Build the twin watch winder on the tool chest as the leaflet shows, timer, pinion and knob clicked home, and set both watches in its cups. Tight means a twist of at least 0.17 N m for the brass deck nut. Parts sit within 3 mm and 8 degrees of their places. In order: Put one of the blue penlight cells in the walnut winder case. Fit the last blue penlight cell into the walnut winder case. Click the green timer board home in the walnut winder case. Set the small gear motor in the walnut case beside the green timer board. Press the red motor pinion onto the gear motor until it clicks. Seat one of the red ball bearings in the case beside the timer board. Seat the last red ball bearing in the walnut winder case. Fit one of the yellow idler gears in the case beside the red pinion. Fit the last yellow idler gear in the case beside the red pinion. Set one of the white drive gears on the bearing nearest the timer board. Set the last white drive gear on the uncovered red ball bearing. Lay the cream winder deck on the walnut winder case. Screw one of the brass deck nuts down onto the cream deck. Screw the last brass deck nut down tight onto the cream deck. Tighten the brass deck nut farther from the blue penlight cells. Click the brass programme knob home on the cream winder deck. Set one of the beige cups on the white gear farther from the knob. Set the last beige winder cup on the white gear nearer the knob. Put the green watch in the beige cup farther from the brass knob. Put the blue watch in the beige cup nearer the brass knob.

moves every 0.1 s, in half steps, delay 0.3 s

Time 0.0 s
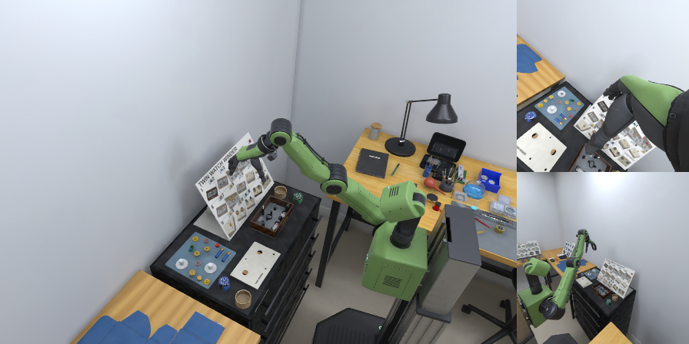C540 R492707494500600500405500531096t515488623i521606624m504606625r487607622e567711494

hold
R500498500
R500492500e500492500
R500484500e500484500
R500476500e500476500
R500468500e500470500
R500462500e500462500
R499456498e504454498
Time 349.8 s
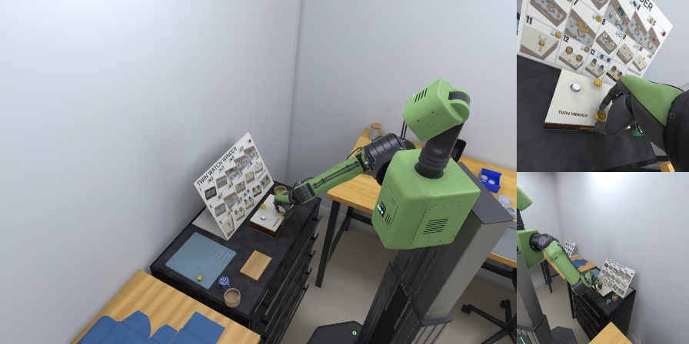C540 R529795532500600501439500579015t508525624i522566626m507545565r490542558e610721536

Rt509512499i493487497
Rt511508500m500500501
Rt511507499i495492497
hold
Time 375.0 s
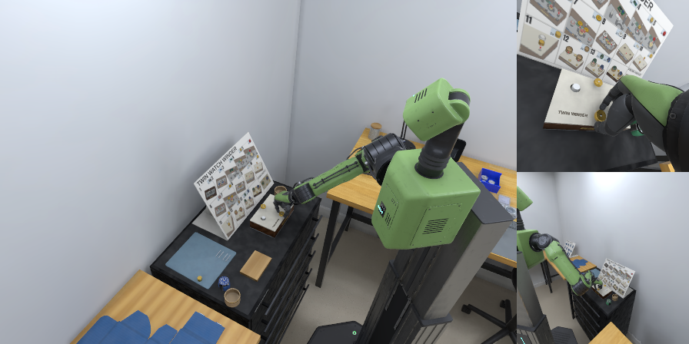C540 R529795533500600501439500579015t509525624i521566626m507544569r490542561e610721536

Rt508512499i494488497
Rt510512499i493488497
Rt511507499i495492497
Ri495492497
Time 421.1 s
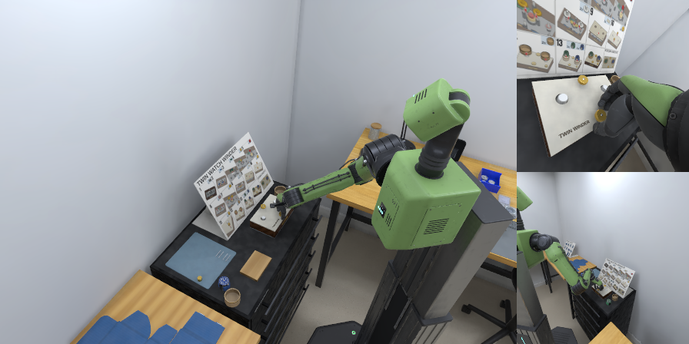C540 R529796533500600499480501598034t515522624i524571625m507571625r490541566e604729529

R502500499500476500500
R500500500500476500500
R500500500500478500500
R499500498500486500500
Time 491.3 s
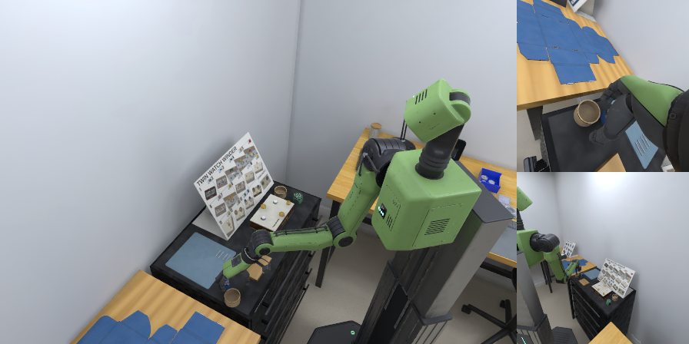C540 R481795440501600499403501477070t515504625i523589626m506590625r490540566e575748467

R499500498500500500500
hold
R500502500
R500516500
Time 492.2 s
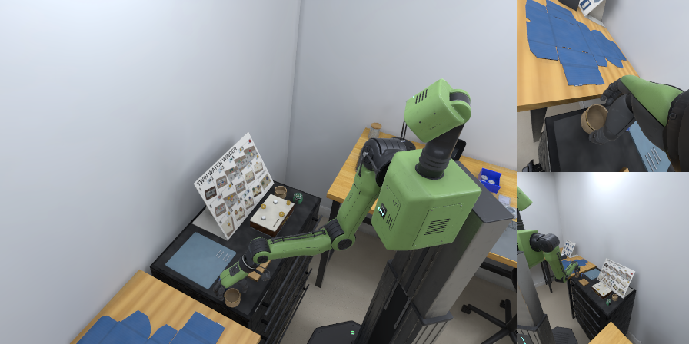C540 R480802437500600500404500472070t515504625i523589626m506590625r490540566e573748464

hold
hold
Rt500504500i500497500m500496500
Ri500496500m500495500
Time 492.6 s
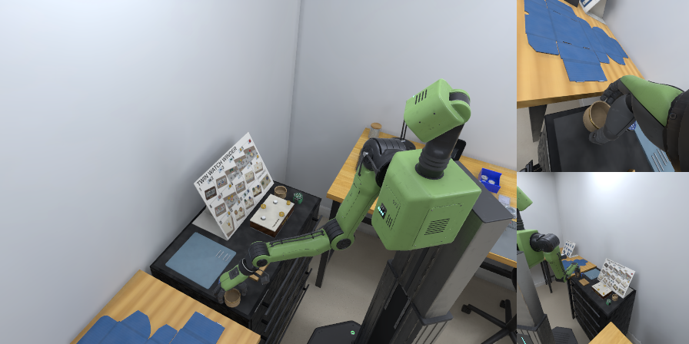C540 R479805437500600500404500472070t515504625i523589626m506590625r490540566e573747464

Rt500504500i500496500m500495500
Rt500504500i500496500m500495500
Rt500504500i500496500m500495500
Rt500504500i500496500m500495500
Rt500504500i500495500m500495500
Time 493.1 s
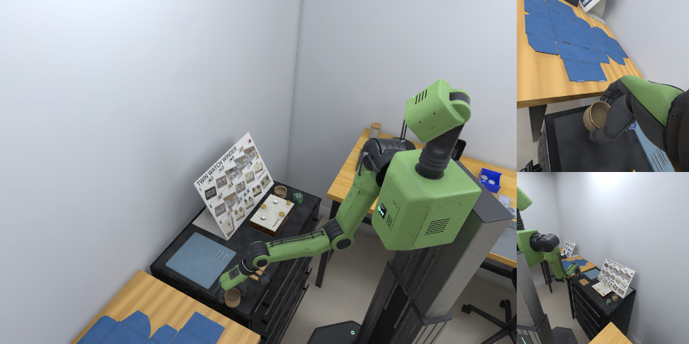C540 R479805437500600500404500472061t515508625i523585626m506585625r490540566e573747464

Rt500504500i500495500m500499500
Rt500499500i500495500
Rt500503500i500499500m500498500r500500499
Rt500508499i500498499m500495499r500500497
Rt501514498i500496499m500494498
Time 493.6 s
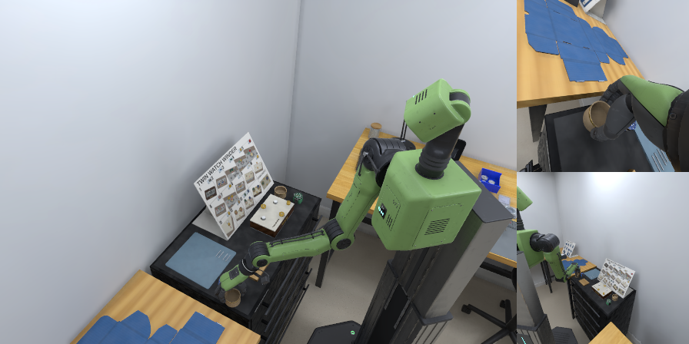C540 R479805437500600500404500472053t515511625i523580626m506580626r490540566e573747464

Rt501513499r500500497
Ri499494500m500493499r500500497
Ri499493500
Rr500500497
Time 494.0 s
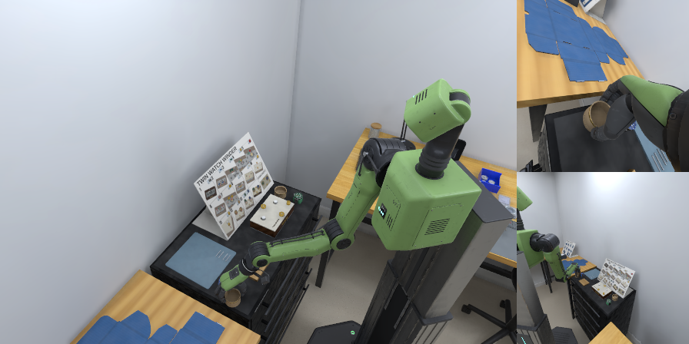C540 R479805437500600500404500472051t515513624i524580625m506579625r490540564e573747464

hold
R500496500t501513499r500501497
R500484500
R500466500
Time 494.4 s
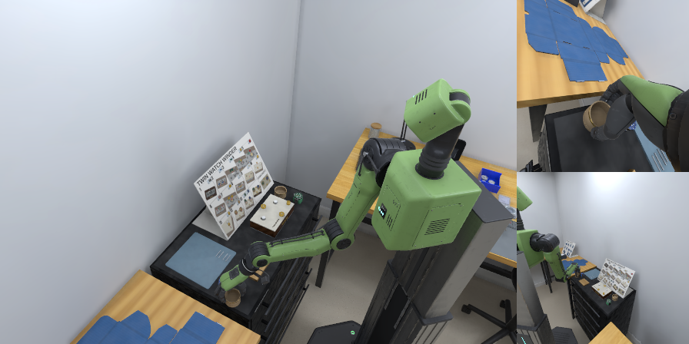C540 R479805437500600500404500472051t515512624i523579626m506578625r490540560e573747464

R500442500i500494499r500501498
R500424500
R500424500
R499436498
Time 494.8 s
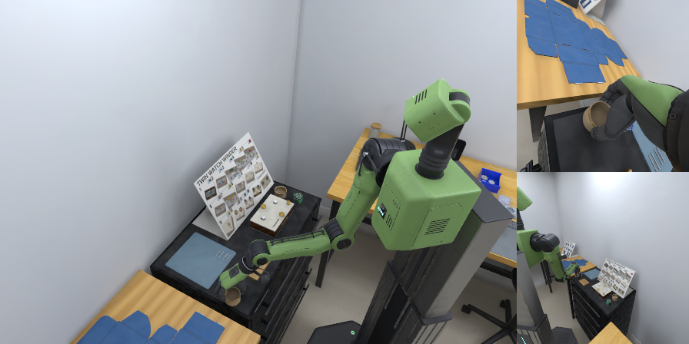C540 R479800437500600500404500472051t515512624i523579626m506578626r490541558e573748464

R499462498
hold
hold
hold
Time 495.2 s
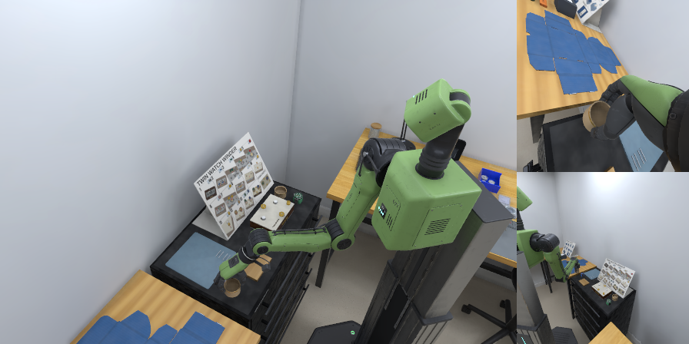C540 R479785437499600500404499472051t515512624i524579625m506578626r490542556e572747463

B500500491
B500500476
R501500502 B500500459
B500500445
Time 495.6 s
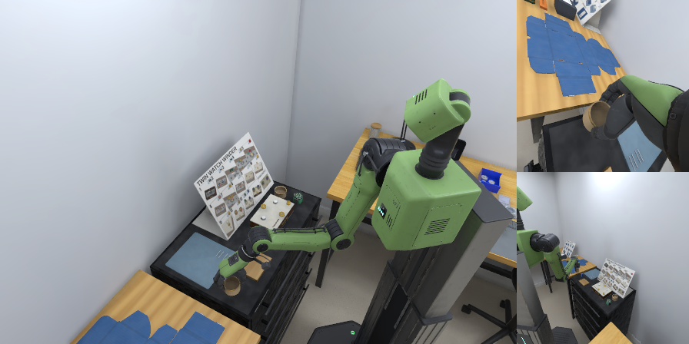C540 R479785437500600500404500472051t515512624i524579625m506578626r490542556e572747463

R502500504 B500500435
B500500431
B500500432
B500500437
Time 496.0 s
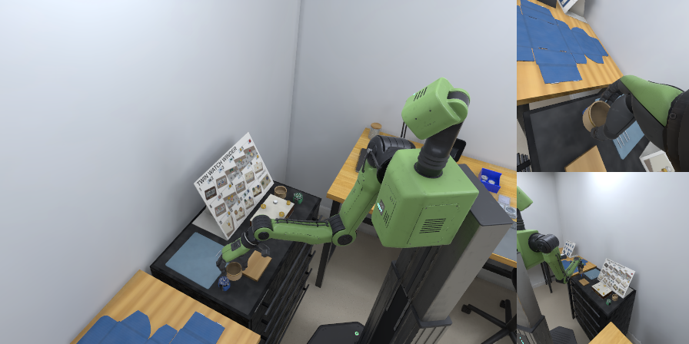C540 R482785460500600500401500488051t515512624i524579625m506578626r490542556e577747471

B500500447
B500500461
B500500478
R499498499
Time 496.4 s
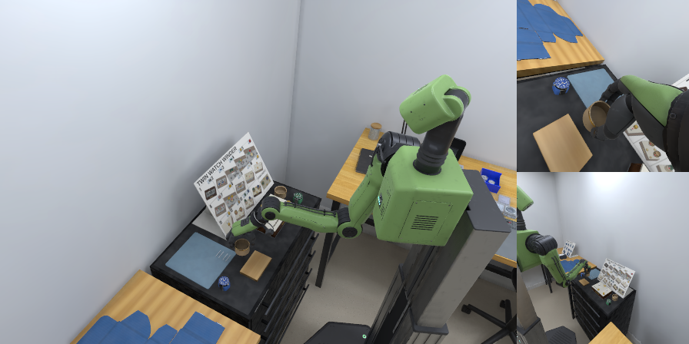C540 R489785485500600500400500506051t515512624i524579625m506578626r490542556e585747478

R499498496
hold
R500500500
hold
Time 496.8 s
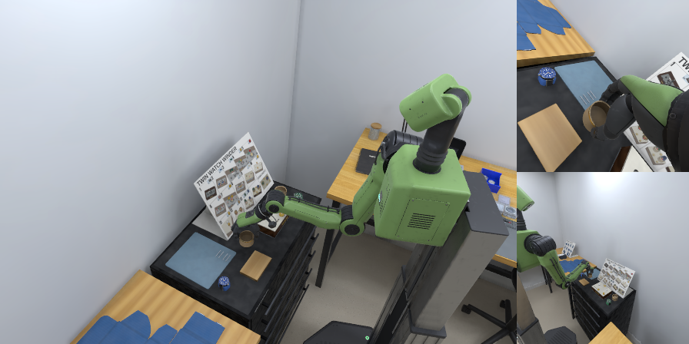C540 R491785490500600500401500510051t515512624i524579625m506578626r490542556e587747479

hold
hold
R508500520500508500500
R520500544499516499500
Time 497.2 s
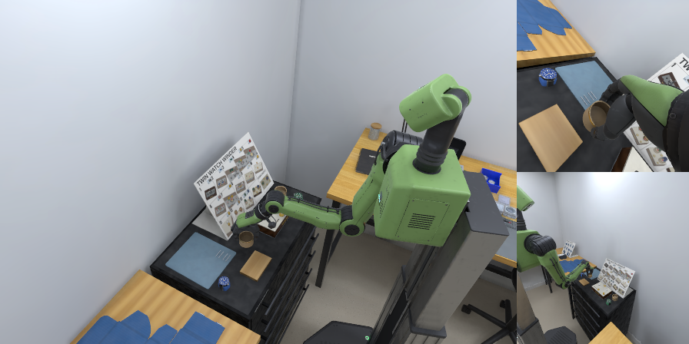C540 R491785490500600500400500510051t515512624i524579625m506578626r490542556e587747479

R531502567499524499500
R536502584499530499500
R540502591500534497500
R542500593501534499500
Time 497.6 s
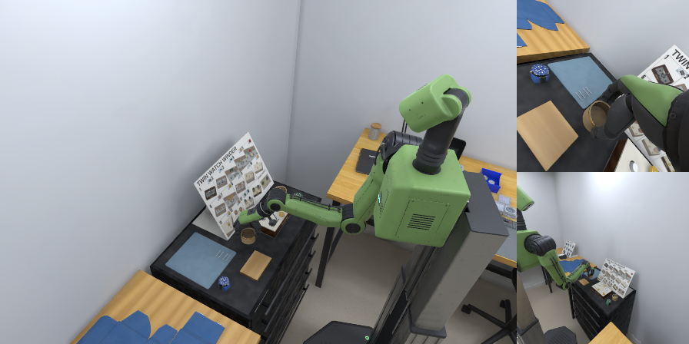C540 R494785495500600500402500518051t515512624i524579625m506578626r490542556e588748482

R540500591501534501500
R540504589501534501500
R534512570503524500500
R524520549501516499500
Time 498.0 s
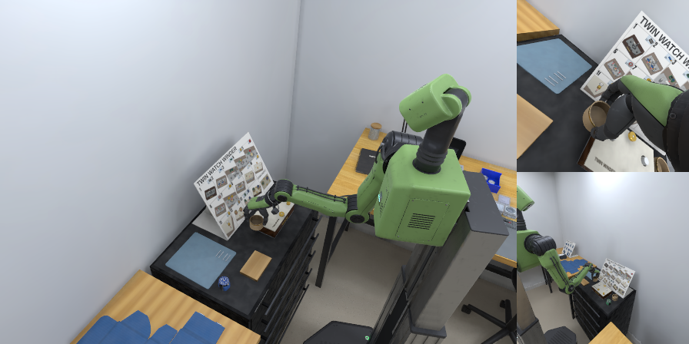C540 R503785517501600499410501544051t515512624i524579625m506578626r490542556e597748498

R511514526
hold
hold
hold
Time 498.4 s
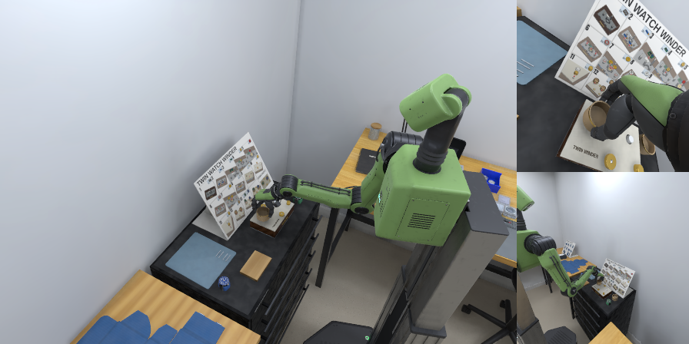C540 R508788528501600500417501556051t515512624i524579625m506578626r490542556e602746505

hold
hold
R500506500
R500512500
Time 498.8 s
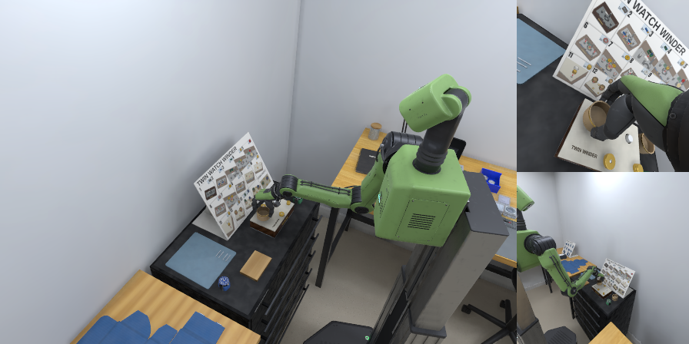C540 R508788528501600500417501556051t515512624i524579625m506578626r490542556e602746505

R503514500500500503500
R503512500
hold
hold
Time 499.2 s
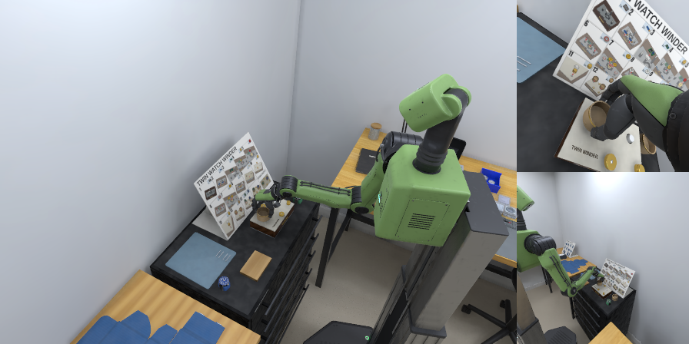C540 R508790528501600500417501556051t515512624i524579625m506578626r490542556e602746505

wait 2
R499502499500498500500
R499506499
hold
R500502500
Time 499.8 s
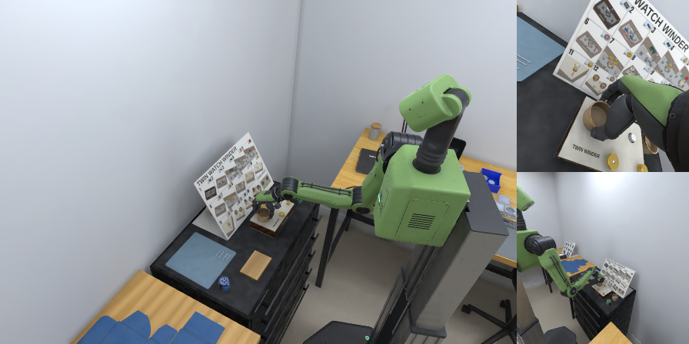C540 R509791528500600500417500556051t515512624i524579625m506578626r490542556e603746505

hold
hold
hold
hold
R503500500
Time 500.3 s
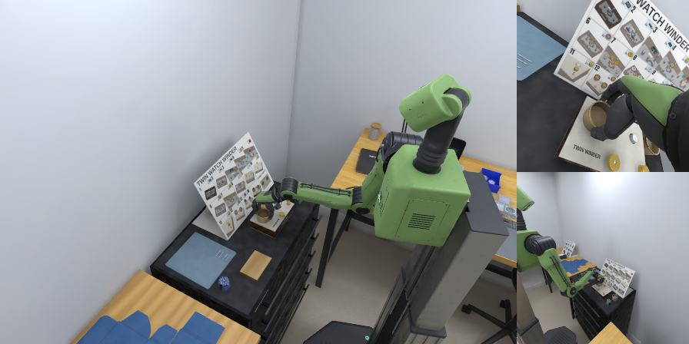C540 R508792528499600500417500555051t515512624i524579625m506578626r490542556e603746505

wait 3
Rt500506500i499497500m500497500
Rt499500500i500499500m500499500
Rt500499500i500502500m500502500
Rt500498500i500503500m500503500
Rt500497500i500504500m500504500
Rt500493500i500508500m500508500r500499502
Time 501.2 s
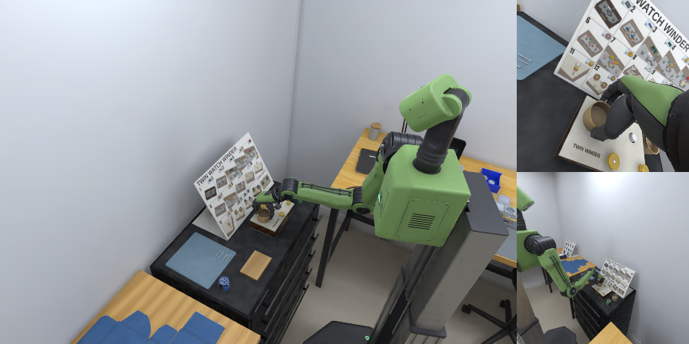C540 R509792528500600500417500555053t515511625i524579625m506579626r490542556e603746505

Rt500495500r500499505
Rr500499505
Ri500501500r500499506
Rr500499505
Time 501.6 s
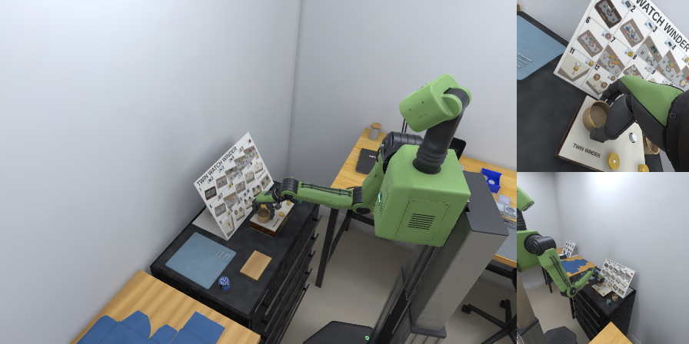C540 R509792528500600500417500555064t515506625i524586626m506586626r490542557e603746505

hold
Rt500501500r500500502
R500494500
R500484500500502500500
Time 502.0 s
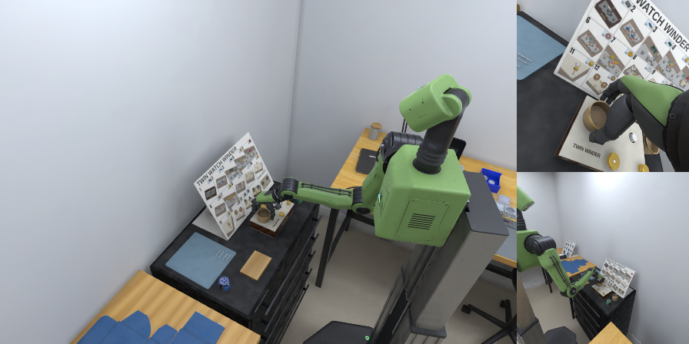C540 R509792528500600500417500555069t515505625i524588625m506588626r490540565e603746505

R500476500
R500472500500502500500
R500476500500502500500
hold
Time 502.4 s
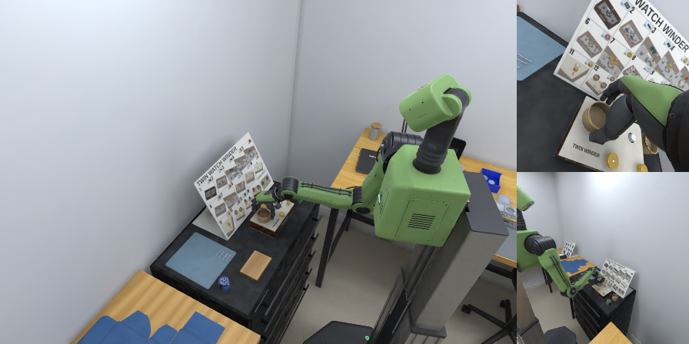C540 R509790528499600500417500556068t515505625i524588625m506588626r490540566e603746505

hold
hold
R500494500
R500488500
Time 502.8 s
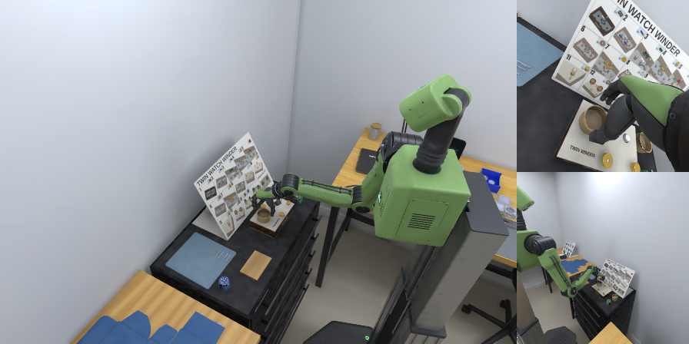C540 R509786528499600500418499557068t515505625i524588625m506588626r490540566e603746506

R500490500
hold
hold
B500500499
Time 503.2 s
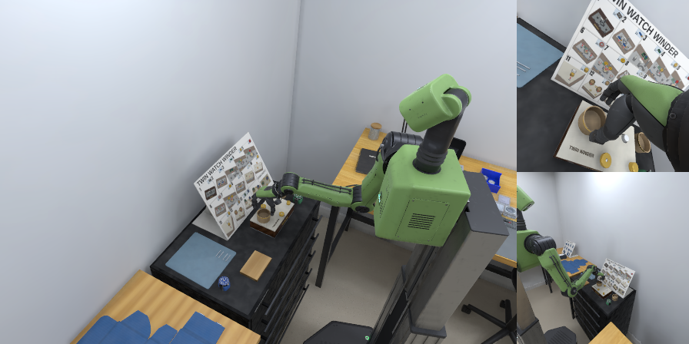C540 R509785528499600500418499557068t515505625i524588625m506588626r490540566e602746506

B500500489
B500500472
R501500501500502500500 B500500459
B500500458
B500500470
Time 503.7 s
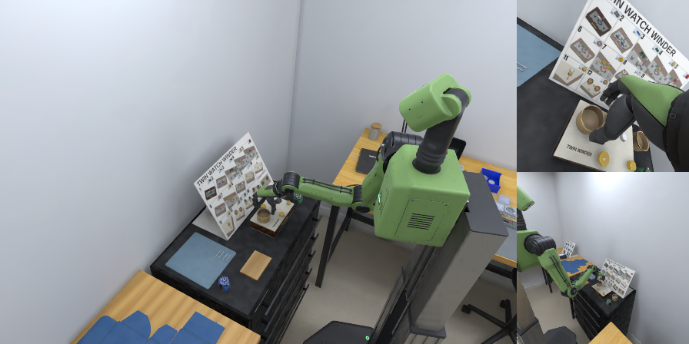C540 R512785532500600500420499560068t515505625i524588625m506588626r490540566e605746507

hold
hold
R497500497
hold
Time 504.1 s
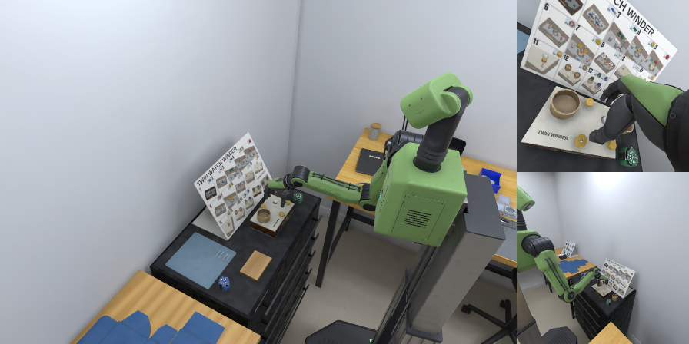C540 R522785542499600500426500567068t515505625i524588625m506588626r490540566e611746508

hold
R500500500500500500500
hold
hold
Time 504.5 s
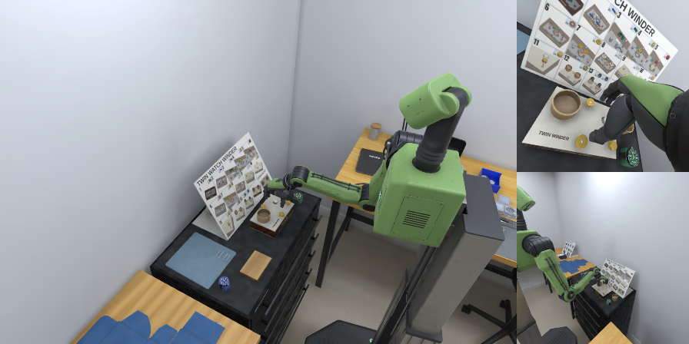C540 R521785541500600500426500567068t515505625i524588625m506588626r490540566e611746508

hold
hold
R506506521501506498500t500499500i500501500m500501500
R510512544501512498500
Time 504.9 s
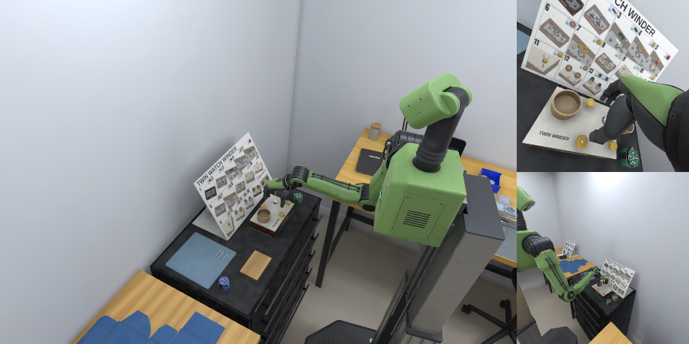C540 R521785541500600500426500567068t515505625i524588625m506588626r490540566e611746508

R514518568503520497500
R518520585503524497500
R520522592501528498500
R523522592502530501500
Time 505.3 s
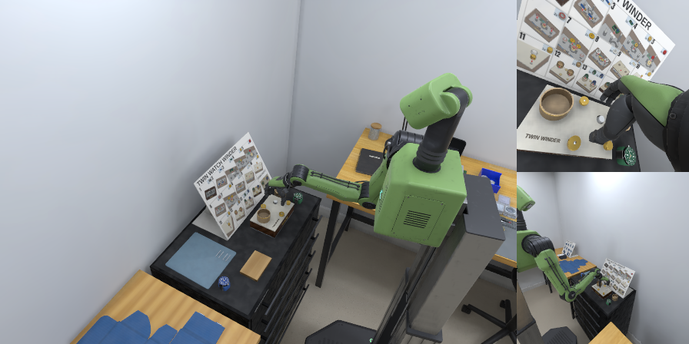C540 R523787549501600501431500573069t515505625i524589625m506589626r490540566e611744512

R523522592502530501500
R523522586500528503500
R519526565500520503500
R514526543500512503500
